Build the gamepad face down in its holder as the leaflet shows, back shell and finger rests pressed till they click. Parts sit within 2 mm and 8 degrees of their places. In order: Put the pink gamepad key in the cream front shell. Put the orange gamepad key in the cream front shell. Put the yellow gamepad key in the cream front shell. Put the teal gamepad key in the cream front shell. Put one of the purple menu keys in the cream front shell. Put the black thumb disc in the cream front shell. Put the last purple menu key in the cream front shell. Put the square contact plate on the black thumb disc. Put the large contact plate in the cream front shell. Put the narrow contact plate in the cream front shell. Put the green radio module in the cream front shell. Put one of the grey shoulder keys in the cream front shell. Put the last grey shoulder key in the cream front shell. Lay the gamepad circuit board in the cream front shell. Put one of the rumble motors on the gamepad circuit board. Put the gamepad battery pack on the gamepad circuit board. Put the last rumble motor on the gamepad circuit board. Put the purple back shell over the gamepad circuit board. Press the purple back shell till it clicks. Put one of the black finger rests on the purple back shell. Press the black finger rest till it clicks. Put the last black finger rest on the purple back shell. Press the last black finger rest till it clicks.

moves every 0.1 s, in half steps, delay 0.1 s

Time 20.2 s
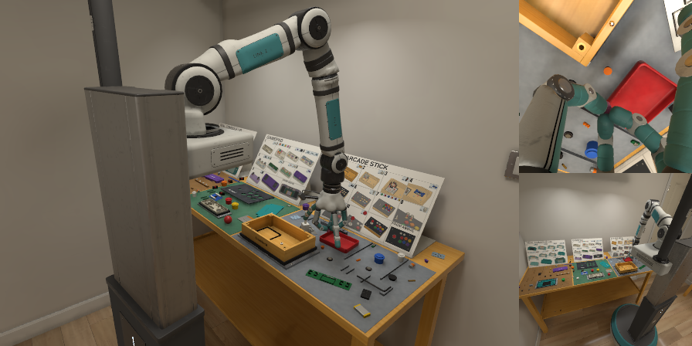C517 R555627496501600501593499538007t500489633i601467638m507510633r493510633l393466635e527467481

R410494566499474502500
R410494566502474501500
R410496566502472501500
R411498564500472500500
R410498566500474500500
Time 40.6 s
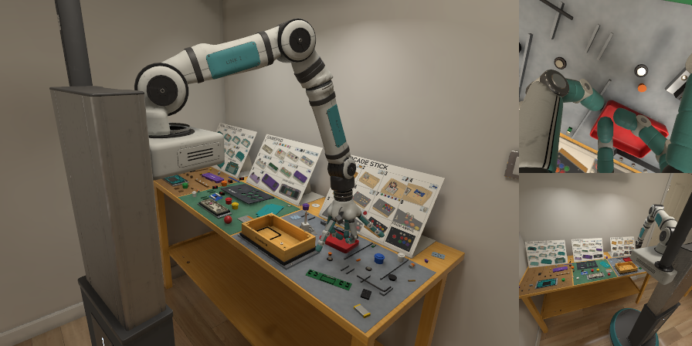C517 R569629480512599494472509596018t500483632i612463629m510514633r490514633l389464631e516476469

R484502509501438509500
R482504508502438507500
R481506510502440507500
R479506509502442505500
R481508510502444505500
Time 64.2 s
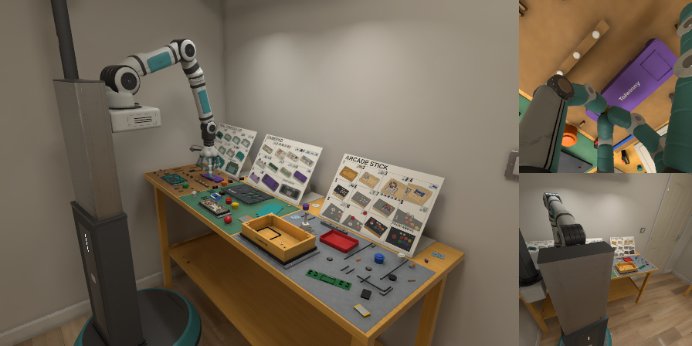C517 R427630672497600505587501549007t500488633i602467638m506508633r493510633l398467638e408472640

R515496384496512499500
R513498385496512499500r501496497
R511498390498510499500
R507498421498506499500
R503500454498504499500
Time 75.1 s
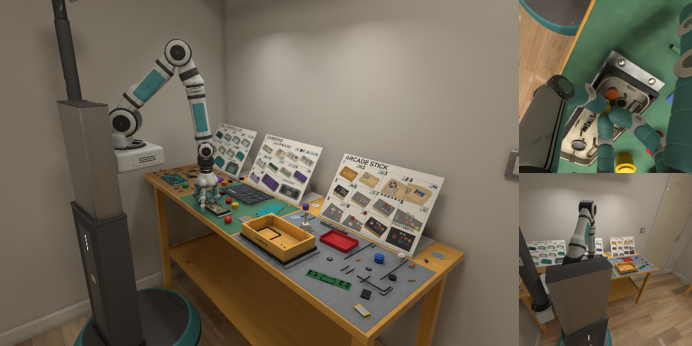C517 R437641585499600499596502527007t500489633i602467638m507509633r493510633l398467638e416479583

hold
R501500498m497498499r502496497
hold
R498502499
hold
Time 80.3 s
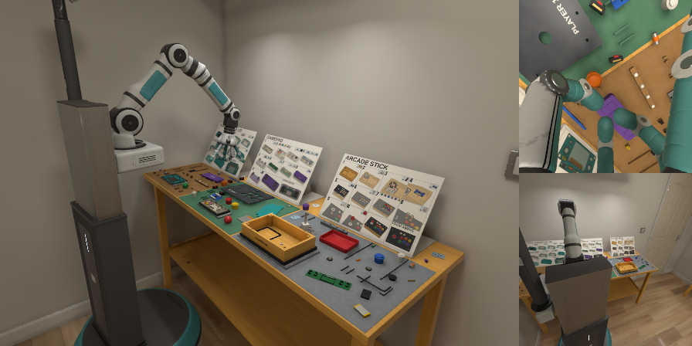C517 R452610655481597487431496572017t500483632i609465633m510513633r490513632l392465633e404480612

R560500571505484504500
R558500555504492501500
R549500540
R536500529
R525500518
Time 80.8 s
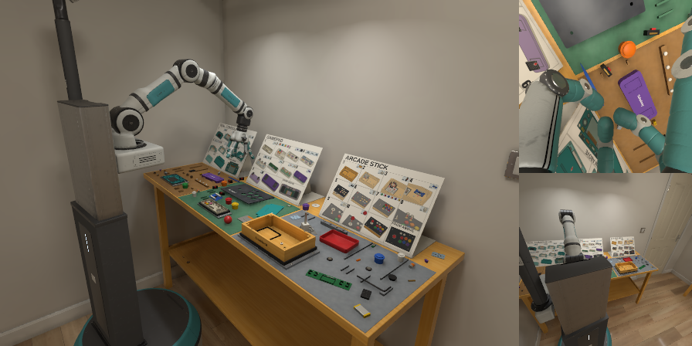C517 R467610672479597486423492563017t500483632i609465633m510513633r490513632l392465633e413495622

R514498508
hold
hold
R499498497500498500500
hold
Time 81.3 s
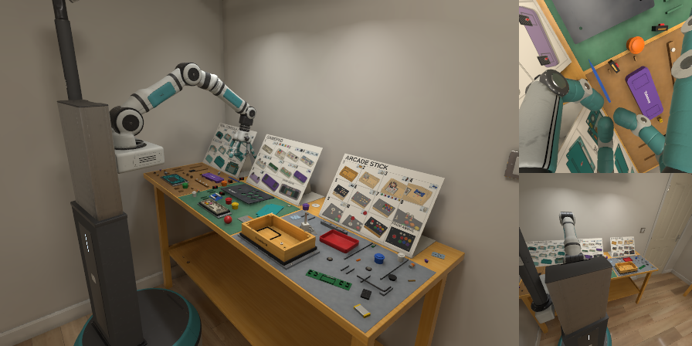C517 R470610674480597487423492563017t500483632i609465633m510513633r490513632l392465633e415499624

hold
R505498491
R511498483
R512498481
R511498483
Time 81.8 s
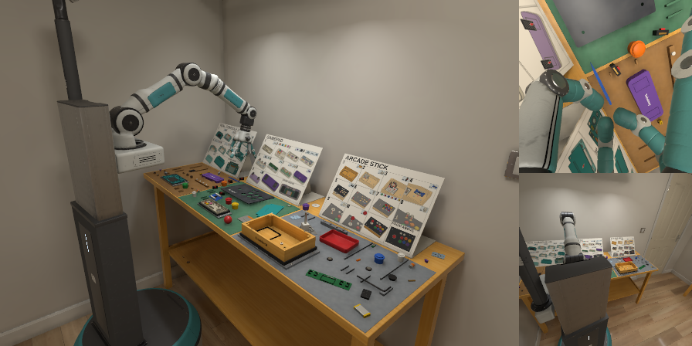C517 R471610672480597486422493563017t500483632i609465633m510513633r490513632l392465633e416499623

R510498485
R508498484
R509500482l497498498
R512498481l497497497
R511498483
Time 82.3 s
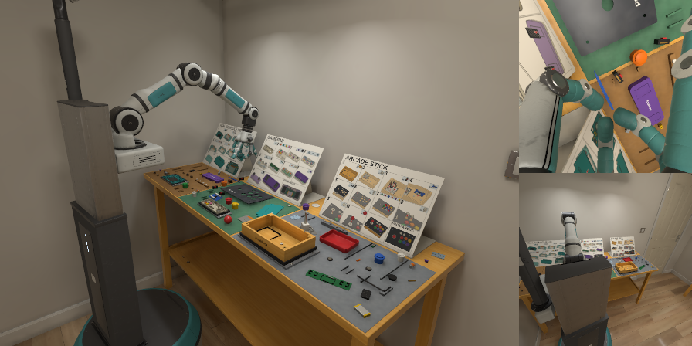C517 R474610668480597486422492562017t500483632i609465633m510513633r490513632l390466633e417499621

R510498487l497497497
R506498491l497497496
R503498493l499498498
Rl500498499
R499498497l500499499
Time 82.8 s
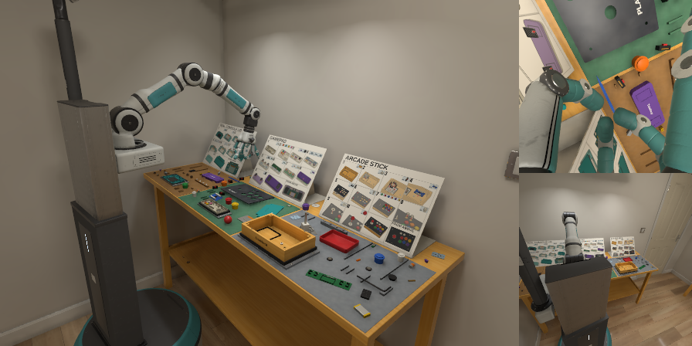C517 R476610666480597486422492562017t500483632i609465633m510513633r490513632l389464631e418499620

R496498505l500499499
R493498508l498499497
R493498506l496500497
Rl497500497
R499498497
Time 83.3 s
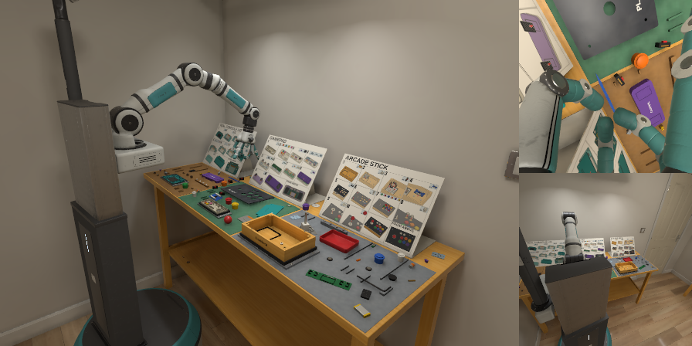C517 R475610667480597486422493563017t500483632i609465633m510513633r490513632l392464633e418499621

Rl496499496
hold
hold
R488504508499494502500l499500499
R476512518499488504500
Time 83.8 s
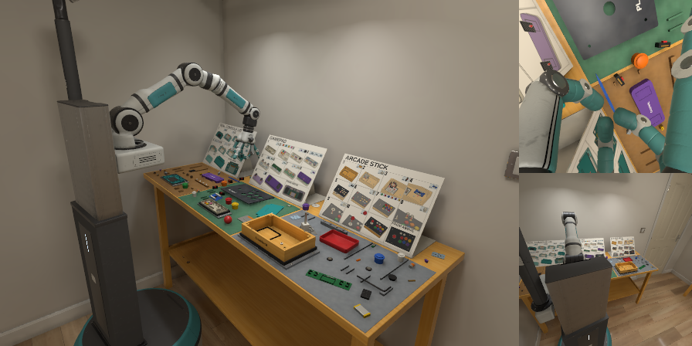C517 R475610667480597486422492562017t500483632i609465633m510513633r490513632l387463629e418499621

R466534526496484505500
R466554527495482507500
R475564520496486505500
R485560511499492504500
R492548503
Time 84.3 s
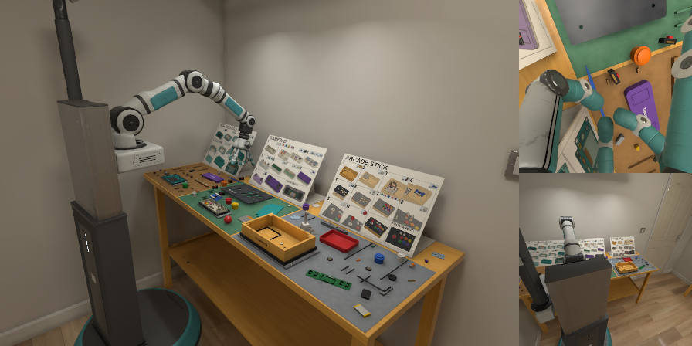C517 R467623674477595480415491551017t500483632i609465633m510513633r490513632l387463629e418507628

R496532499
R499516497
hold
hold
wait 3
R501498496
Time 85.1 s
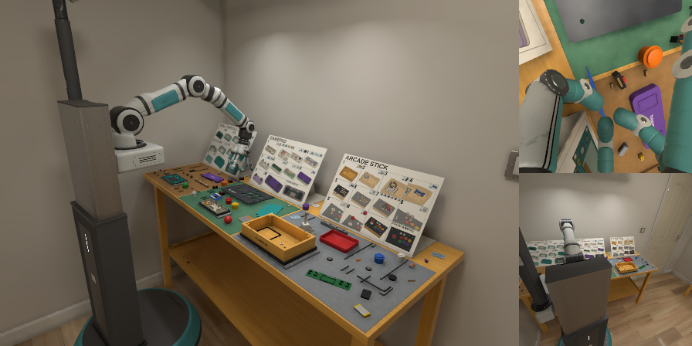C517 R467629674477595480414490551017t500483632i609465633m510513633r490513632l387463629e419512630

hold
hold
hold
R499510497
R499522497
R499528497
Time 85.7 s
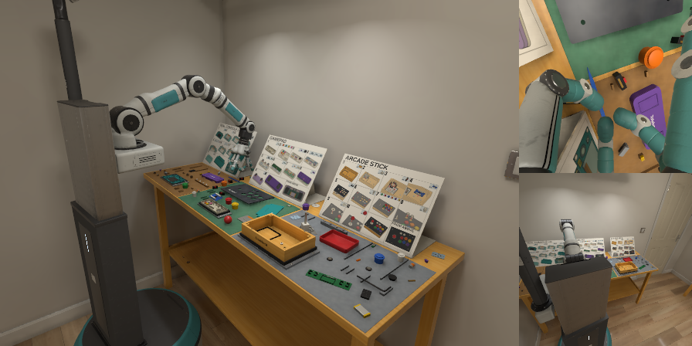C517 R467630674477595480414490551017t500483632i609465633m510513633r490513632l387463629e419513630

R501526498
R499522497
R499516497
R499508497
R499504497
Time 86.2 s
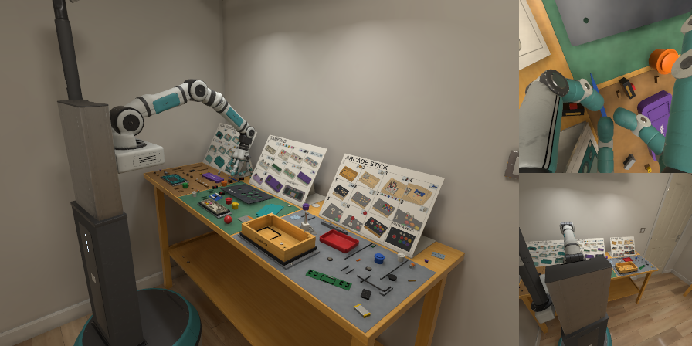C517 R467637674477595480414490551017t500483632i609465633m510513633r490513632l387463629e420517631

R497502492
R495500490
R494498489
R494496489
R494496489
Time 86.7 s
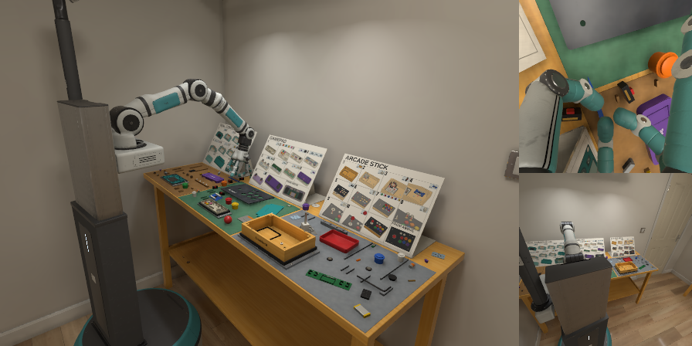C517 R466638673477595480414490551017t500483632i609465633m510513633r490513632l387463629e420516630

R492498486
R492498486
R494498489
R494498489
R494498489
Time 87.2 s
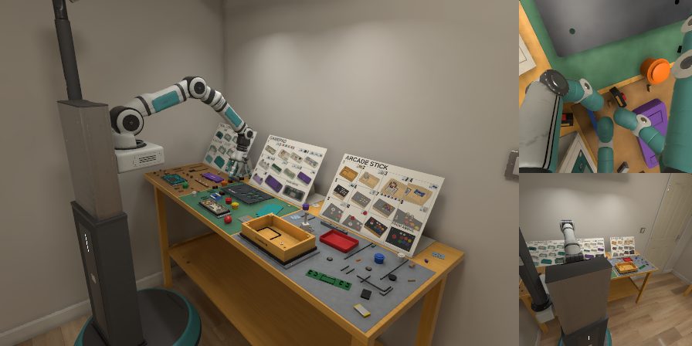C517 R464638670477595480414490551017t500483632i609465633m510513633r490513632l387463629e420514629

R494498489498500499500
R494498489
R492498488
R492498486
R494498489
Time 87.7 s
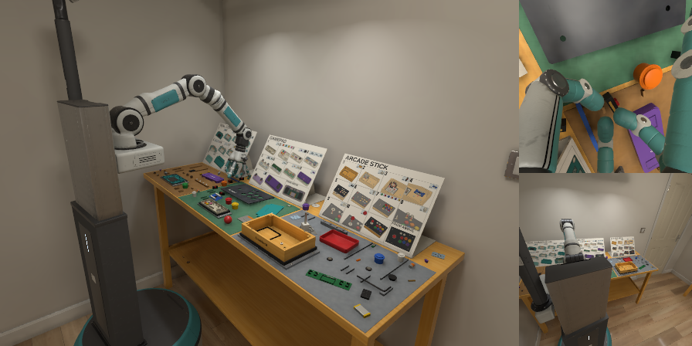C517 R463638668477595479414491551017t500483632i609465633m510513633r490513632l387463629e419511629

R494498489
R494498489
R494498489
R494500487
R494498487
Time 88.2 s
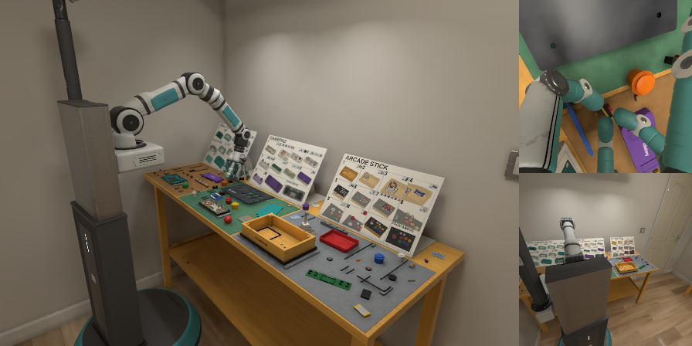C517 R461638665477595479414491551017t500483632i609465633m510513633r490513632l387463629e419509628

R494498489
R494498489
R495498492
hold
R500494500
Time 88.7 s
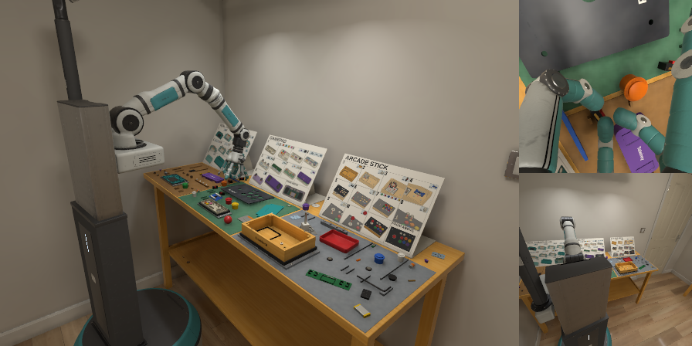C517 R459638662477595479414491551017t500483632i609465633m510513633r490513632l387463629e418507627

R503488503
R503478503
R502470501
R500464500
R499464497
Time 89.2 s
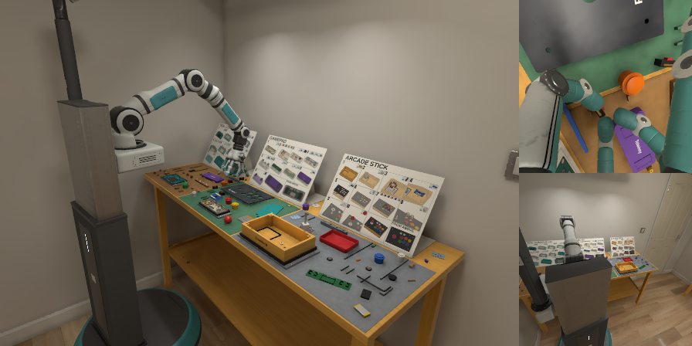C517 R460634663477595479414491551017t500483632i609465633m510513633r490513632l387463629e418505626

R499478497
hold
R499498497
hold
R497498497
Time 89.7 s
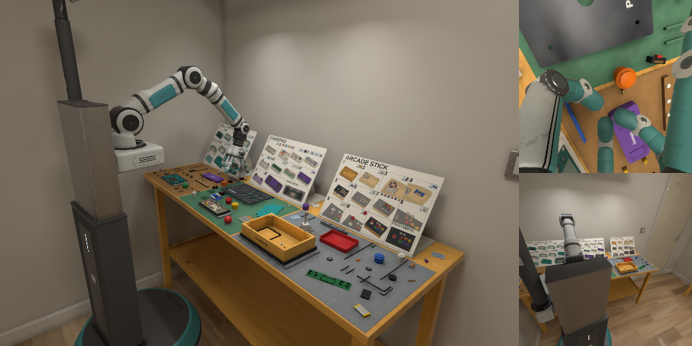C517 R460629663477595479414491551017t500483632i609465633m510513633r490513632l387463629e416502625

R485498488
R473496476501502498500
R454492463500510496500
R443492454498520495500
R442494456497532490500
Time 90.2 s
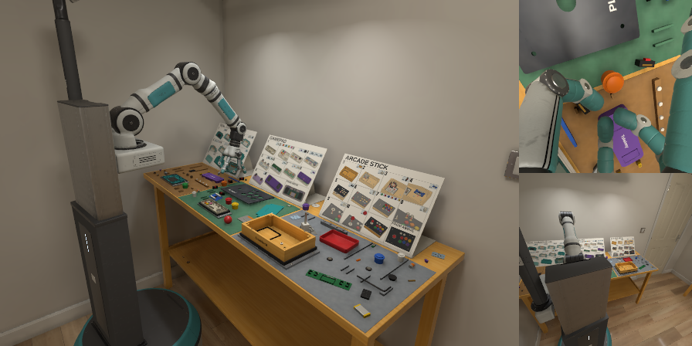C517 R454629659478595480416492554017t500483632i609465633m510513633r490513632l387463629e414497623

R453496462497544486500
R464498471495552485500
R476498480495556485500
R484500487495556485500
R488500491497556486500
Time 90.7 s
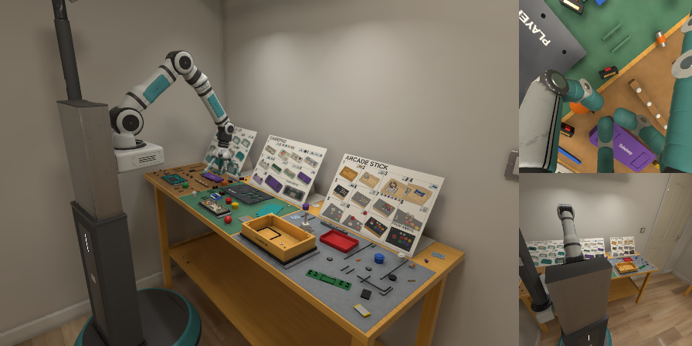C517 R442628650483597485445503583017t500483632i609465633m510513633r490513632l387463629e407486618

R495500496499556487500
R499500497499556487500
R503502499499556487500
R506502502501556487500
R510502506500556489500
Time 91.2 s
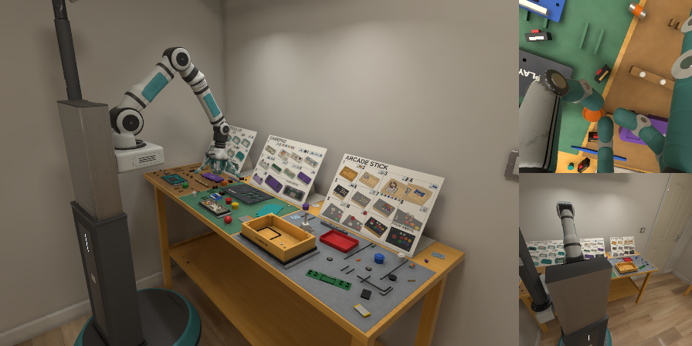C517 R441629650489599490496509599017t500483632i609465633m510513633r490513632l387463629e405483617

R513502510502556490500
R520504514502558490500
R529504520504558491500
R543508532504556491500
R556510543504554491500
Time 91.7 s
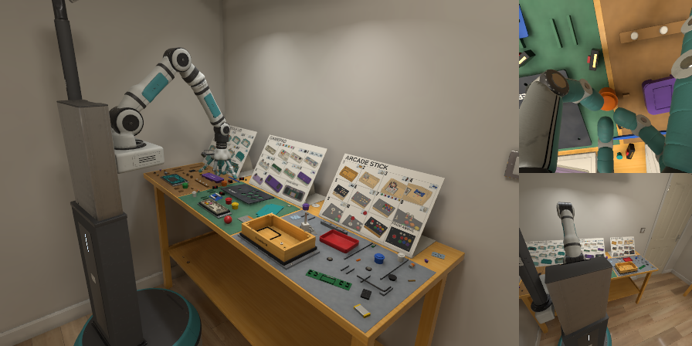C517 R446630653494600495544507589017t500483632i609465633m510513633r490513632l387463629e406484617

R570512553505544493500
R578512558504532495500
R578512558503520497500
R573510556503512499500
R560506545503506499500
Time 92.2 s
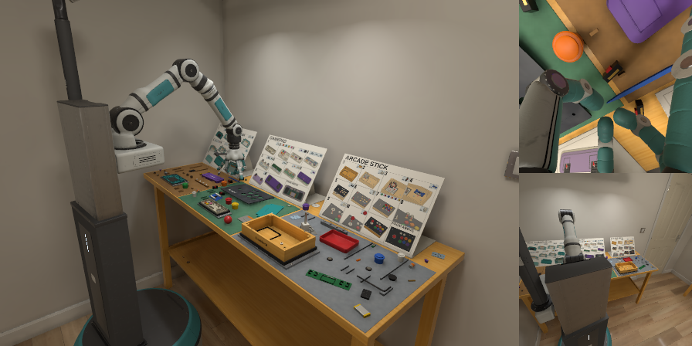C517 R466634669499600500577501564017t500483632i609465633m510513633r490513632l387463629e414497623

R547504533501502498500
R537504525501502498500
R529502520
R515500510
hold
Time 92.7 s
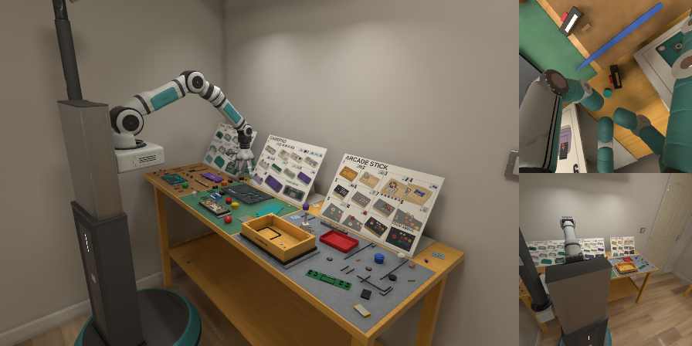C517 R478636678500600500579500561017t500483632i609465633m510513633r490513632l387463629e419508627

hold
hold
R501510498500496500500t500501500i502499498m499500500
R501522498500494500500
R501528498500494500500
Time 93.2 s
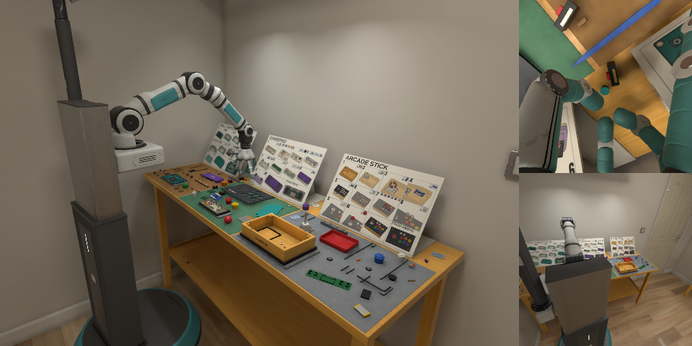C517 R479637679500600500579500562017t500483632i609465633m510513633r490513632l387463629e419509627

R501528496i504499496
R500524496
R499520497501498498500
R501514498i502499498
R501508498
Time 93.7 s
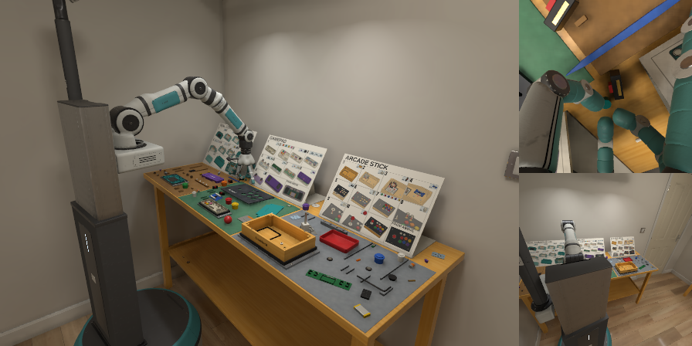C517 R479644679500600500577500564016t500484632i609465633m509513633r490513632l387463629e421514628

R499504497
Ri504499496
R499500497
Rt500501500m499498500r501499500
Rt500505500m497495500r503496500
hold
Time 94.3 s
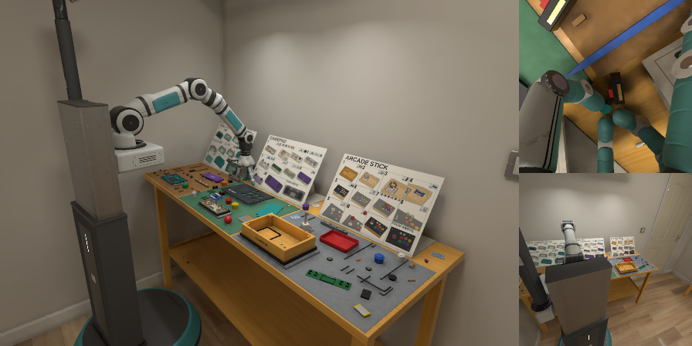C517 R479646679501600500576499564016t500484632i609465633m509513633r490513632l387463629e421515629

Rt500505500m497495500r503496500
Rt500505500m497495499r503496500
Rt500501500m499499499r501500500
Rt500502497i502499498m498498497r502498497l502501502
Ri500500499l503501503
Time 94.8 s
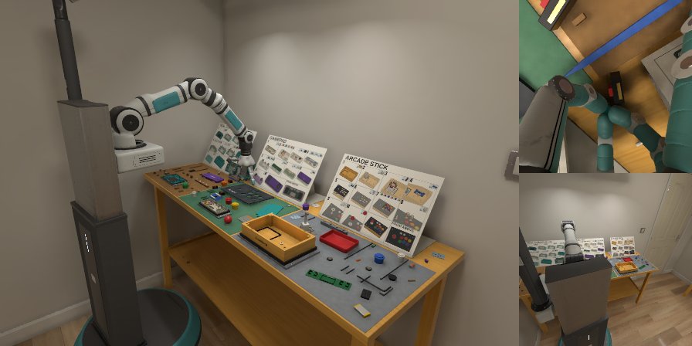C517 R479645679501600500576499564007t500489634i609465633m507509634r493510634l387463629e421515629

Ri499500501l504501504
R499494497m498499498r501498498l505501504
R499490497i500499500r501499499l506502505
R501484498l506502505
R499480497
